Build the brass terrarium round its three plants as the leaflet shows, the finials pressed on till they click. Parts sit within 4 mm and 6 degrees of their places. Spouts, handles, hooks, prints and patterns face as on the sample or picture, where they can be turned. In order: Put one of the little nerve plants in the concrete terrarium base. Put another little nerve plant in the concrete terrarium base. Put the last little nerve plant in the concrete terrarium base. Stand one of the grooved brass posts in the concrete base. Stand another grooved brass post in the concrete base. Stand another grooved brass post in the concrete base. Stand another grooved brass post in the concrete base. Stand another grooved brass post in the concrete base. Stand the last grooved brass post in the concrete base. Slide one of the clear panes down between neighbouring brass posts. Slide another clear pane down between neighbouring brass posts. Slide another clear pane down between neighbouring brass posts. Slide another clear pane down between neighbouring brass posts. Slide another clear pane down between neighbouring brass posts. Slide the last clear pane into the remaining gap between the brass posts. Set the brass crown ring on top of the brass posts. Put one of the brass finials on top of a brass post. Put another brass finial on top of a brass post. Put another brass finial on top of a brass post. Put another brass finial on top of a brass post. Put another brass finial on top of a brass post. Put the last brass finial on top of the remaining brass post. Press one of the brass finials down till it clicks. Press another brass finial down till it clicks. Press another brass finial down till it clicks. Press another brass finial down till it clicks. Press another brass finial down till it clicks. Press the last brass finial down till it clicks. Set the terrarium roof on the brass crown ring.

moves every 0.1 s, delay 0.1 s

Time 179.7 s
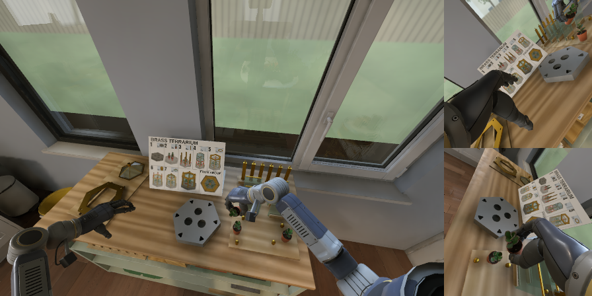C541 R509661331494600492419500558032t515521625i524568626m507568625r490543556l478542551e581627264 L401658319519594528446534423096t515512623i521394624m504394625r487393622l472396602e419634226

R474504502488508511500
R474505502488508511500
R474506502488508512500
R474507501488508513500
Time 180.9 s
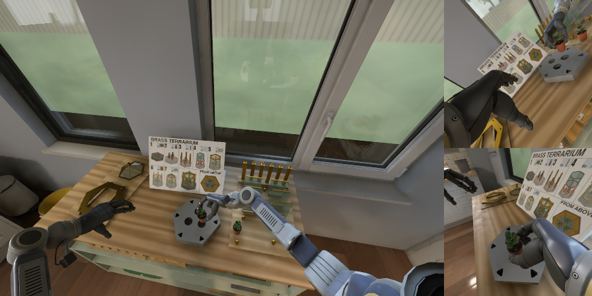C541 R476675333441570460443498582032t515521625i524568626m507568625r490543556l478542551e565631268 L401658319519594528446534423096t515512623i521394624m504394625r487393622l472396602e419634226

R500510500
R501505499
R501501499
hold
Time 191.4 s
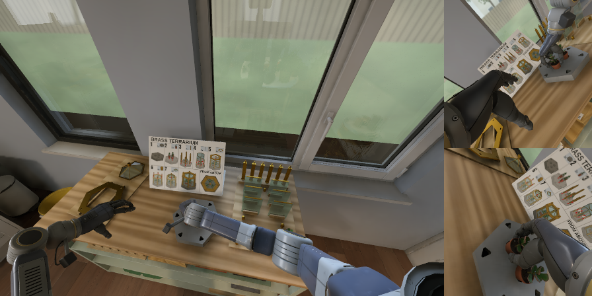C541 R459687335500600499450500586031t516522624i524568625m506567625r490543556l478541551e546625282 L401658319519594528446534423096t515512623i521394624m504394625r487393622l472396602e419634226

hold
Rm499493498
Rt501508499i499496499m500496499
R501499500t500499500i500501500m501500500
R501498500t500498500i500502500m500502500
R501497499t500498500i500503500m500503500
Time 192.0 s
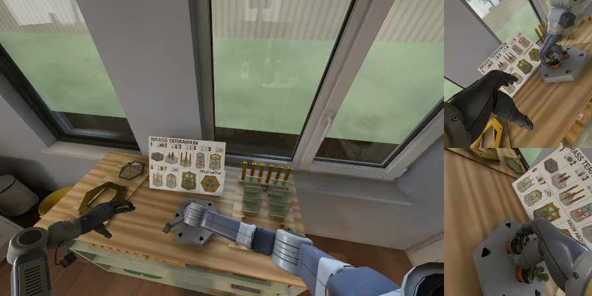C541 R459686335500600499450500586034t515520625i524569625m507568625r490543556l478541551e545625282 L401658319519594528446534423096t515512623i521394624m504394625r487393622l472396602e419634226

R501493499t500497500i500504500m500504500
R502489499t500493500i500509500m500510500r500498502l500499501
R502484499t500491500i500511500m500512500r500497504l501497503
R501479499t500494500r500498507l501498505
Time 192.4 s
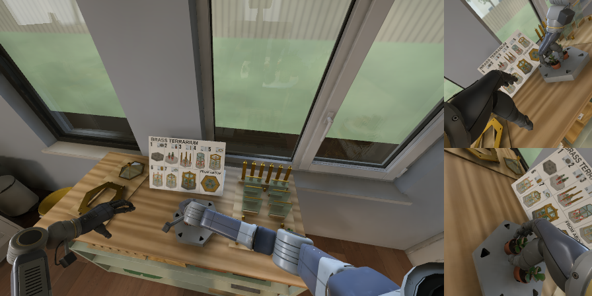C541 R460683335500600500450500586046t515515625i524576625m507576625r490542557l478541552e546625282 L401658319519594528446534423096t515512623i521394624m504394625r487393622l472396602e419634226

R501472499l501499503e503494508
R502467499r500499503l500500502
R513468498r500500502l500500502
R528474495r500500502
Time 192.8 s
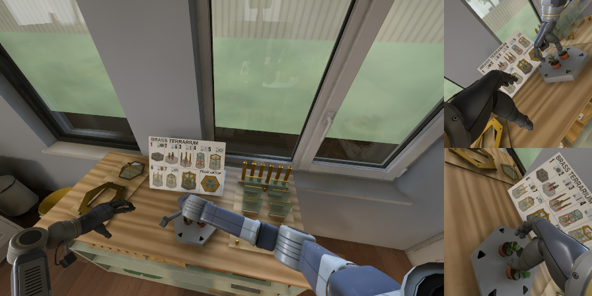C541 R460673335500600500450500586057t515511625i524582625m507583625r490540563l478539556e548624284 L401658319519594528446534423096t515512623i521394624m504394625r487393622l472396602e419634226

R541481493r500500502l501500502
R548487492r500500502l501500502
R552492491e530514467
R554495491e527513461
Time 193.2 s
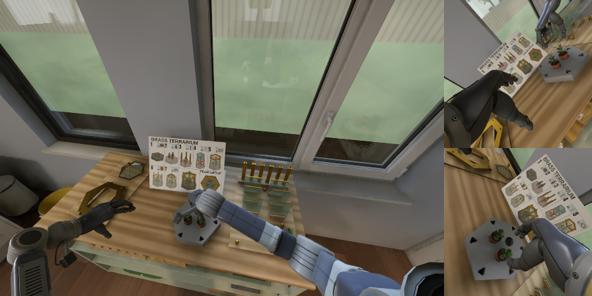C541 R478663332499600500450500586057t515510625i524582625m507583625r490540566l479539559e562630272 L401658319519594528446534423096t515512623i521394624m504394625r487393622l472396602e419634226

R554497491e519514455
R554498491e509513450
R554499490e495513445
R554499490e470513440
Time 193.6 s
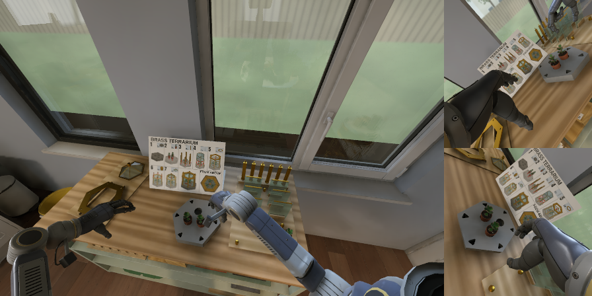C541 R501662329499600500450500586057t515510625i524582625m507583625r490540566l479539559e565636249 L401658319519594528446534423096t515512623i521394624m504394625r487393622l472396602e419634226

R554500490e446509445
R554501491e441502461
R554502491
R555503491500499499500
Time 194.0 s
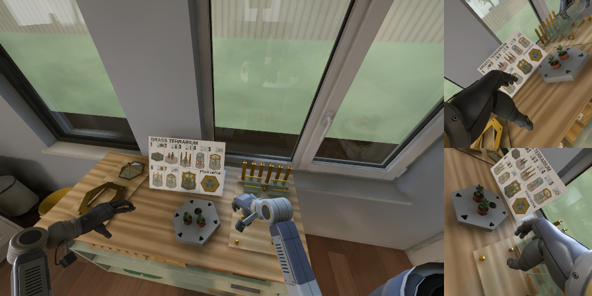C541 R521661326499600500450499586057t515510625i524582625m507583625r490540566l479539559e547638234 L401658319519594528446534423096t515512623i521394624m504394625r487393622l472396602e419634227

R555504490
R555505490
R553506491
R550507492
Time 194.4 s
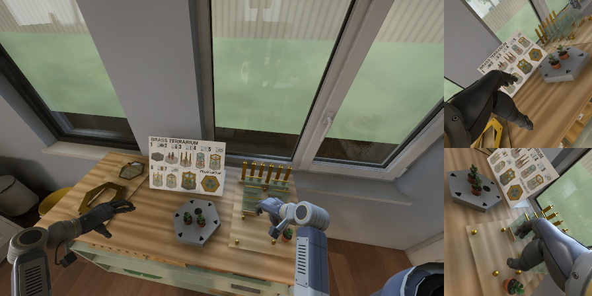C541 R548663321500600500449500586057t515510625i524582625m507583625r490540566l479539559e540638233 L401658319519594528446534423096t515512623i521394624m504394625r487393622l472396602e418633226

R544509493
R537511493
R527512495
R517512497
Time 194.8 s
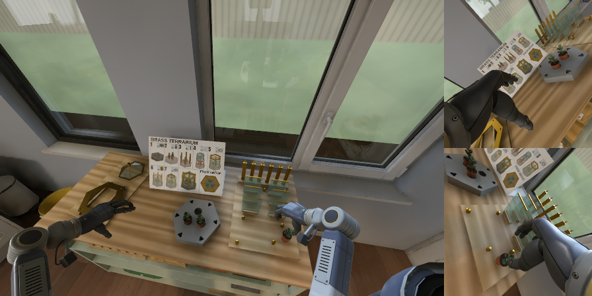C541 R565668319500600500449500586057t515510625i524582625m507583625r490540566l479539559e545638235 L401658319519594528446534423096t515512623i521394624m504394625r487393622l472396602e418633227

R508510498
R503506499
R501503499
hold
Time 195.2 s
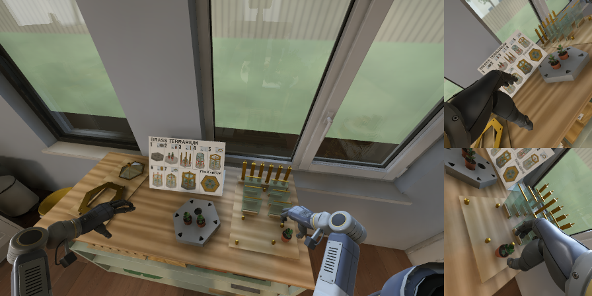C541 R569671318500600500449500586057t515510625i524582625m507583625r490540566l479539559e545638235 L401658319519594528446534423096t515512623i521394624m504394625r487393622l472396602e418634227

hold
R500500499t500501500i500499500m500499500
R500504498t500505500i500495500m500495500
R500510498
R500518498t500504500i500495500m500495500
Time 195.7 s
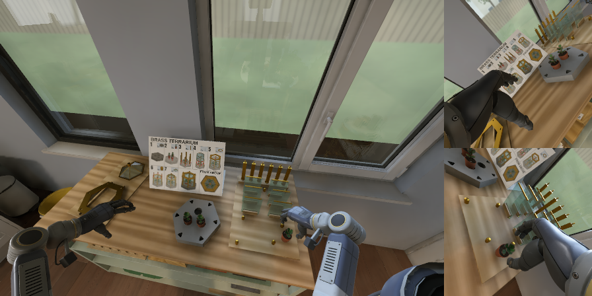C541 R569673318500600500449500586052t515513625i524579625m506580625r490540566l479539559e544638235 L401658319519594528446534423096t515512623i521394624m504394625r487393622l472396602e418634227

R500525498501501500500t500504500i500495500m500495500
R500526498t500504500i500495500m500495500
R501525499t500504500i500495500m500495500
R501519499t500504500i500495500m500495500
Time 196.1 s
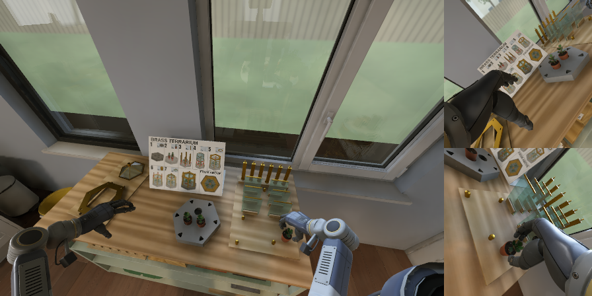C541 R569682318500600501450499586042t515517625i524574625m506574625r490540566l479539559e541638235 L401658319519594528446534423096t515512623i521394624m504394625r487393622l472396602e418633227

R500513499t500505500i500495500m500495500
R500507499t500501500i499500500m500495500
Rt500504499i499499499m500499499
Rt500510498i499496499m500497499r500500498l500501499
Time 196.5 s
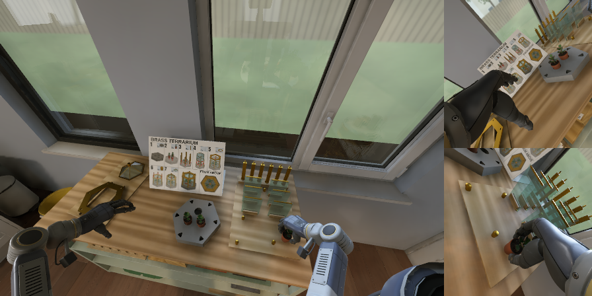C541 R568688318500600501450499586035t515520625i524570625m506569626r490540566l479539559e541638235 L401658319519594528446534423096t515512623i521394624m504394625r487393622l472396602e418634227

Rt501517496i499492498m500494497r500500497l501500497
Rt501517496i499492498m499492497l501500497
Ri499491498m499491497r500500497l501501497
Rr500500497l501500498
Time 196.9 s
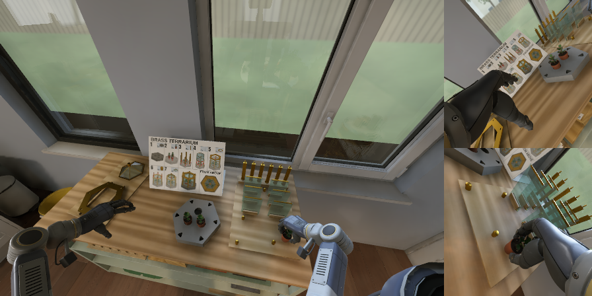C541 R569689318500600501450499586032t515523624i523569625m506569625r490540563l479539556e540638235 L401658319519594528446534423096t515512623i521394624m504394625r487393622l472396602e418633227

Rm500492498l500500498
Rr500500497l500500498
R501498499
R500495499r500501497l500501498
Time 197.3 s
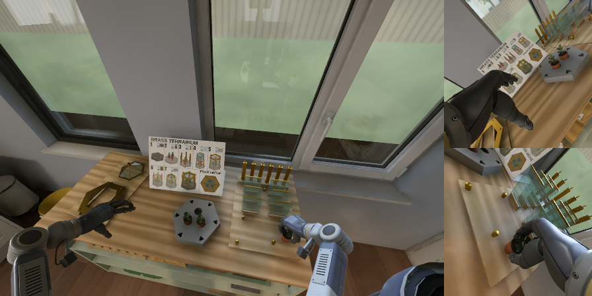C541 R569688318500600501450499586031t515522624i523569625m506569625r490540560l479540554e540638235 L401658319519594528446534423096t515512623i521394624m504394625r487393622l472396602e418633227

R499490500
R497485500
R490480502500498500500r500501498l500501499
R480477505500497500500
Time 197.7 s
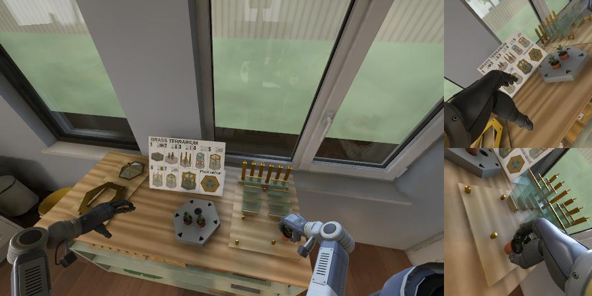C541 R567683318500600501450499586031t515522624i523569625m506569625r490541558l478541552e540638234 L401658319519594528446534423096t515512623i521394624m504394625r487393622l472396602e418633227

R469477508499495500500
R461478511499494500500r500502499
R455482513500493500500
R451485514500492500500
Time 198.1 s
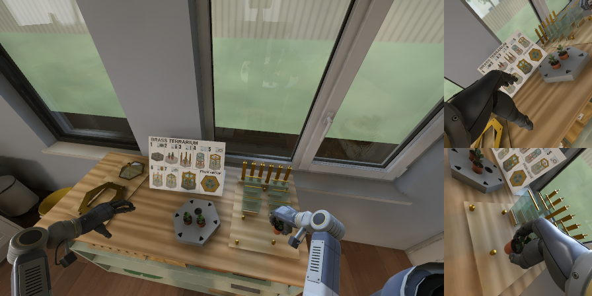C541 R555675322501600500444500583031t515522624i523569625m506569625r490542556l478541551e542638234 L401658319519594528446534423096t515512623i521394624m504394625r487393622l472396602e418634227

R450488514500492501500
R450490514501492501500e534500513
R449492514501492501500e543498523
R450494514500493500500e544494534
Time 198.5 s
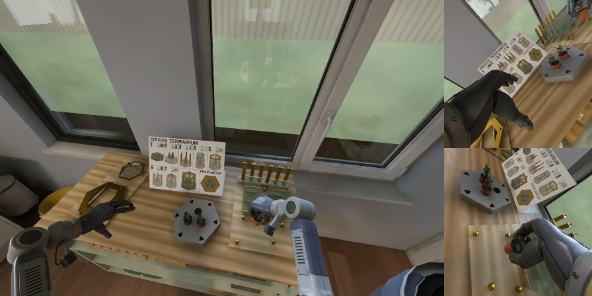C541 R531669329501600500433500574031t515522624i523569625m506569625r490543556l478541551e559638240 L401658319519594528446534423096t515512623i521394624m504394625r487393622l472396602e419634227

R447494515500492501500
R448495516500492501500
R448496516501492501500
R448496515501493501500
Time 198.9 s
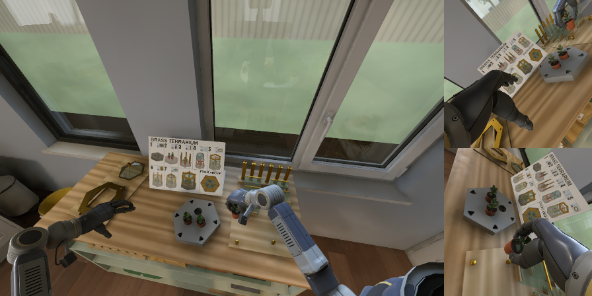C541 R508667336501600499425501566031t515522624i523569625m506569625r490543556l478541551e570632261 L401658319519594528446534423096t515512623i521394624m504394625r487393622l472396602e418634226

R448498515501493501500
R448501515500492501500
R451505515500492501500
R455509514501493501500
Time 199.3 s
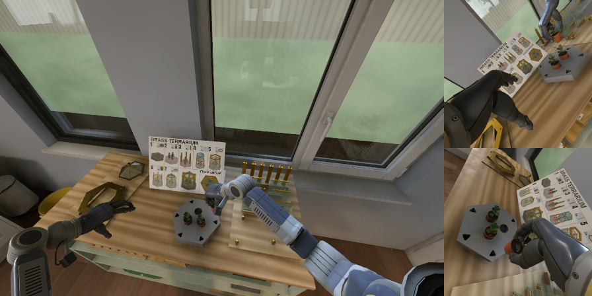C541 R485667342501600499417502556031t515522624i523569625m506569625r490543556l478541551e563625281 L401658319519594528446534423096t515512623i521394624m504394625r487393622l472396602e419634226

R464514511501495501500
R474517508501496501500e480490517
R486517505e487494509
R495516502
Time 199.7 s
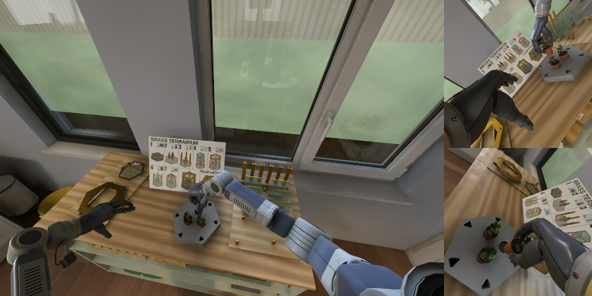C541 R470674347501600500413501550031t515522624i523569625m506569625r490543556l478541551e555620288 L401658318519594528446534423096t515512623i521394624m504394625r487393622l472396602e419633226

R500511500500500501500
R501505499
hold
hold
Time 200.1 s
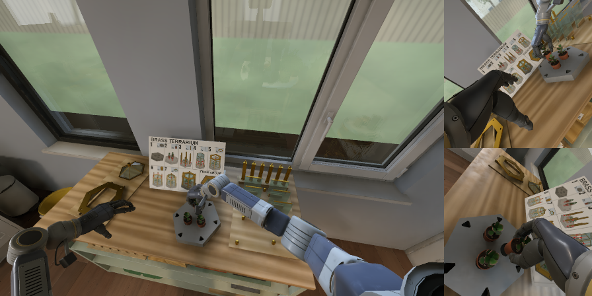C541 R469678347501600499413501549031t515522624i523569625m506569625r490543556l478541551e553620288 L401658318519594528446534423096t515512623i521394624m504394625r487393622l472396602e419634226

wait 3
R502499499
hold
R502499499
hold
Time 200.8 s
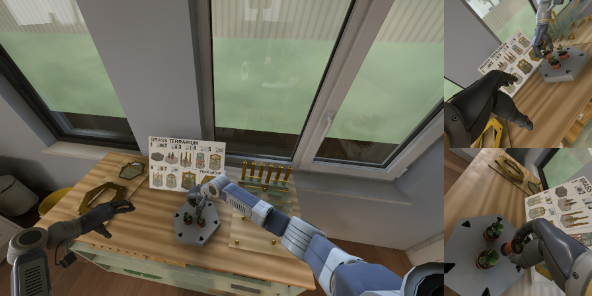C541 R470678347500600500413501550031t515522624i523569625m506569625r490543556l478541551e554621288 L401658319519594528446534423096t515512623i521394624m504394625r487393622l472396602e419634226

hold
R501503499
R501507499
R501510498
R500511498
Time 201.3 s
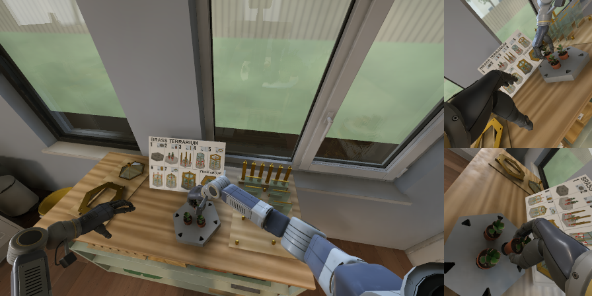C541 R470681347500600500413501549031t515522624i523569625m506569625r490543556l478541551e553621287 L401658319519594528446534423096t515512623i521394624m504394625r487393622l472396602e419634226

R500511498
R501509498
R501508499
R501507499
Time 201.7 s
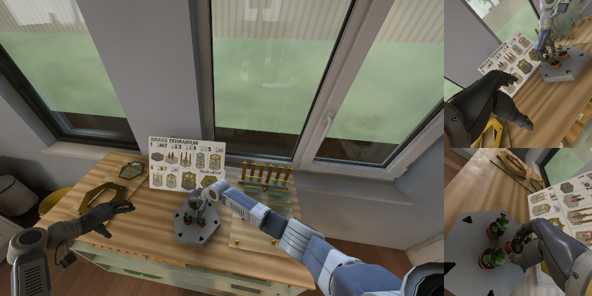C541 R469686347500600499413501549031t515522624i523569625m506569625r490543556l478541551e552622287 L401658319519594528446534423096t515512623i521394624m504394625r487393622l472396602e419634226

hold
hold
Rt501512498i499493499m500494498
R501499499t500504500i500498500m500498500
R501498499t500499500i500501500m500501500
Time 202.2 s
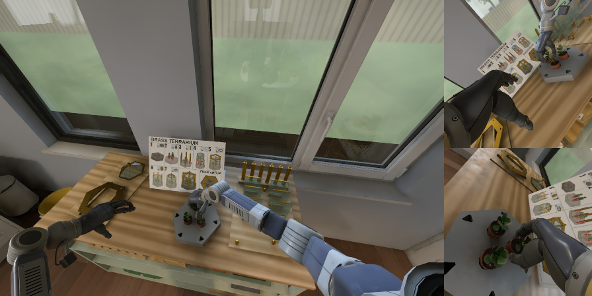C541 R469687347500600500413500550032t515522624i523569625m506569625r490543556l478541551e552622287 L401658319519594528446534423096t515512623i521394624m504394625r487393622l472396602e419634226

R501496500t500498500i500502500m500502500
R501492500t500497500i500504500m500503500
R501486499t500497500i500504500m500504500
R501481499t500493500i500508500m500509500r500498504l500499501
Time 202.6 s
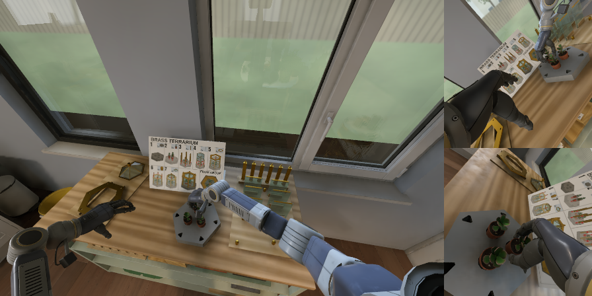C541 R469684347500600500413501550038t515519624i524572625m506572625r490543556l478541551e552622287 L401658319519594528446534423096t515512623i521394624m504394625r487393622l472396602e419634226

R501476499t500495500i500507500l501498505
R503470499r500498507l500499504
R506466501500501500500r500500504l500499503e509494506
R518468506500505500500i500501500r500500504l500500502e515496503
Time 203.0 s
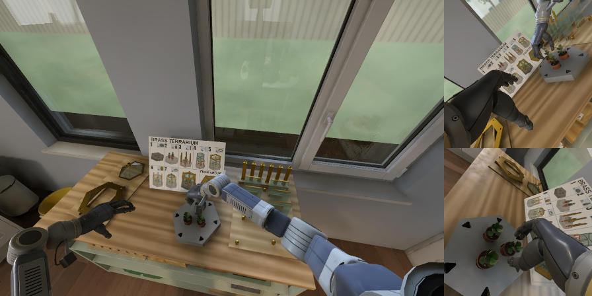C541 R470673347500600500413500550051t515513624i524579625m506580625r490541562l478540555e555620288 L401658319519594528446534423096t515512623i521394624m504394625r487393622l472396602e419634226

R532474510500510500500e519500497
R542479513500513500500r500500502l501500502
R547482516500513500500r500500502
R549484517500514500500l500500502
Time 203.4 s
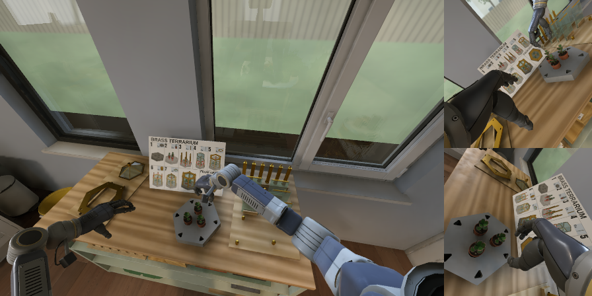C541 R482663351500600500420500560052t515513624i524580625m506580625r490541564l478539557e562621286 L401658319519594528446534423096t515512623i521394624m504394625r487393622l472396602e419634226

R550486517500515500500r500499501
R551487517500515500500l500500501
R551488517500515500500e517498495
R551489517500515499500
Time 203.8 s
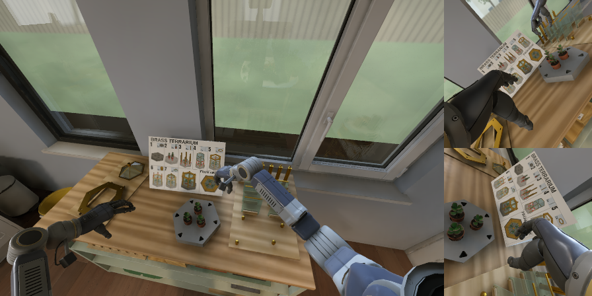C541 R503657359500600500436500576052t515513624i524580625m506580625r490540566l478539559e569623281 L401658319519594528446534423096t515512623i521394624m504394625r487393622l472396602e419634226

R551489518500515499500
R551489518500515500500
R551489517500515500500
R551490517500515500500
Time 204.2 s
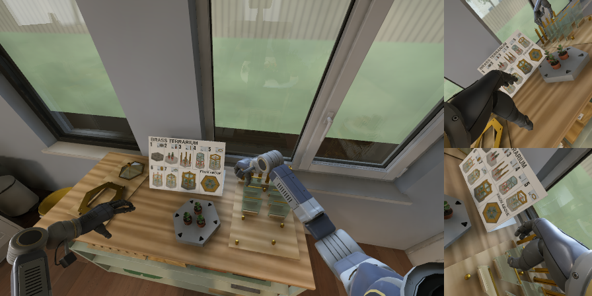C541 R528652368500600500457500590052t515513624i524580625m506580625r490540566l479539559e577621279 L401658319519594528446534423096t515512623i521394624m504394625r487393622l472396602e419634226

R551491518500515500500
R551491518500515499500e512490505
R551492517500516499500e513489506
R552493517500516500500e511489506
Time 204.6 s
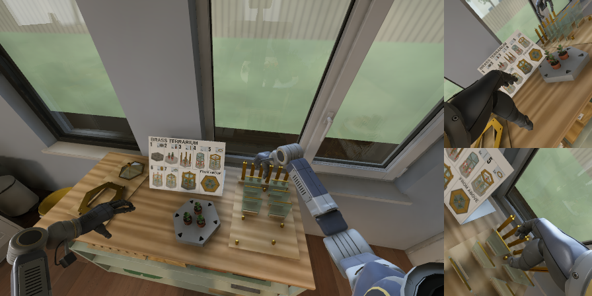C541 R550648376500600500479500598052t515513624i524580625m506580625r490540566l479539559e582618280 L401658319519594528446534423096t515512623i521394624m504394625r487393622l472396602e419634226

R552494517500515500500e509489507
R549496517501514499500e507488508
R546498516501514499500e506488509
R540501514500513500500
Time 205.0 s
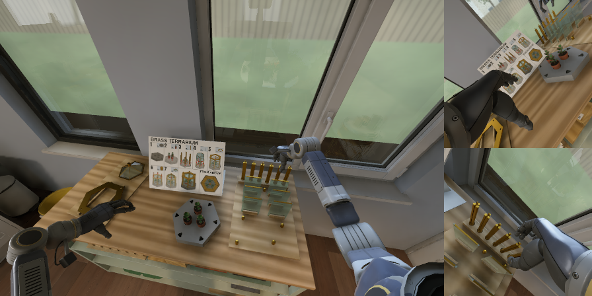C541 R570646383500600500499500600052t515513624i524580625m506580625r490540566l479539559e584614282 L401658319519594528446534423096t515512623i521394624m504394625r487393622l472396602e418634226

R533505511500510500500
R523508507501507499500
R514509503501504499500
R506507501500502500500
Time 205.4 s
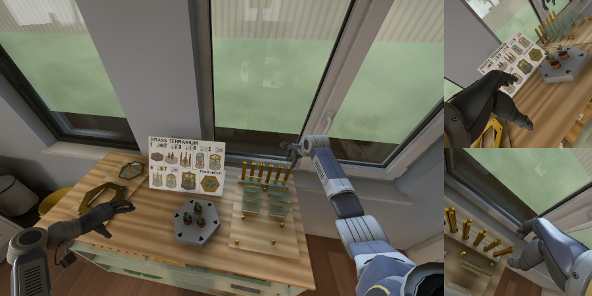C541 R585649388500600500516500599052t515513624i524580625m506580625r490540566l479539559e586610285 L401658318519594528446534423096t515512623i521394624m504394625r487393622l472396602e418634226

R501504500
hold
hold
R500499498
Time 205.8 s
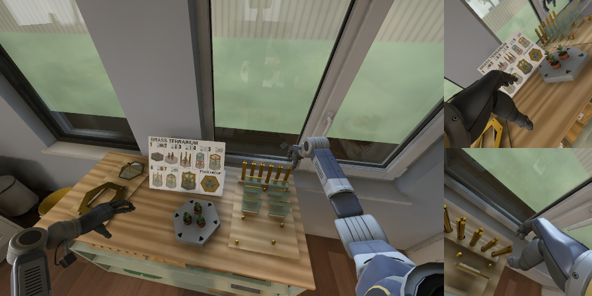C541 R586651389500600500517500599052t515513624i524580625m506580625r490540566l479539559e585610286 L401658318519594528446534423096t515512623i521394624m504394625r487393622l472396602e419634226

hold
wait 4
R499499499
R498499499
hold
